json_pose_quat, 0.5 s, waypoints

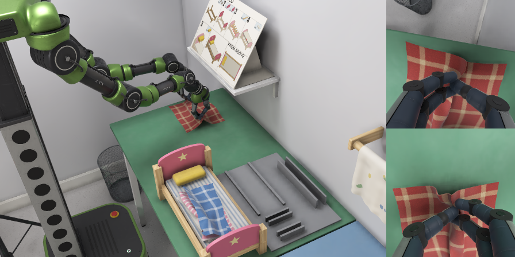R 662 21 42, -2 -1 -100, -100 -2 2, 0, tips 0 3 142, 12 15 144, -12 1 146. L 660 199 42, -2 1 -100, 100 10 -2, 0, tips 0 7 141, 12 1 143, -12 5 144. Base. Camera 30 -1582 1292, 27 75 -61, 91 -40 -8
{"right": {"position": [0.662, 0.021, 0.042], "rotation": [0.009, 0.713, -0.701, -0.004], "gripper": 0.000, "thumb": [0.000, 0.003, 0.142], "index": [0.012, 0.015, 0.144], "middle": [-0.012, 0.001, 0.146]}, "left": {"position": [0.660, 0.199, 0.042], "rotation": [0.009, -0.672, -0.741, 0.004], "gripper": 0.000, "thumb": [0.000, 0.007, 0.141], "index": [0.012, 0.001, 0.143], "middle": [-0.012, 0.005, 0.144]}, "base": [0.000, 0.000, 0.000]}

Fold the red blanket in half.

{"right": {"position": [0.662, 0.021, 0.041], "rotation": [0.002, 0.714, -0.700, -0.008], "thumb": [0.000, 0.018, 0.133], "index": [0.012, 0.006, 0.141], "middle": [-0.012, -0.016, 0.137]}, "left": {"position": [0.660, 0.199, 0.041], "rotation": [0.006, -0.675, -0.738, 0.008], "thumb": [0.000, 0.011, 0.145], "index": [0.012, -0.004, 0.147], "middle": [-0.012, -0.004, 0.146]}, "base": [0.000, -0.001, 0.000]}
